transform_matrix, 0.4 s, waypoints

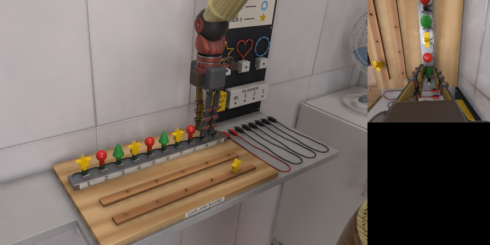R 651 126 78, -1 0 -100, 98 22 0, 26. Camera -124 525 518, 82 -36 -45, -38 -92 5
matrix: -0.219 0.976 -0.005 0.651 0.976 0.219 0.005 0.126 0.006 -0.004 -1.000 0.078; gripper: 0.026

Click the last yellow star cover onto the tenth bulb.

matrix: -0.219 0.976 0.000 0.651 0.976 0.219 0.005 0.125 0.005 0.001 -1.000 0.082; gripper: 0.042
